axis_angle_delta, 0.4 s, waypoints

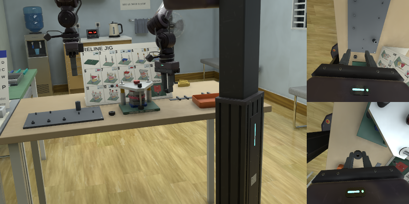R 250 -62 90, -1 0 -100, 98 -21 -1, 26. L 489 237 196, -1 -1 -100, 79 -62 0, 44. Base. Camera -602 1089 413, 61 -75 -26, -78 -62 -5

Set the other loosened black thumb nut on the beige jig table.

right position: -0.1 0.0 -6.7; rotation: 0.01 -0.02 -1.00 15.5; gripper: 1.7
left position: 0.0 0.0 0.0; rotation: 0.12 -0.11 0.99 0.6
base: 0.0 0.0 0.0
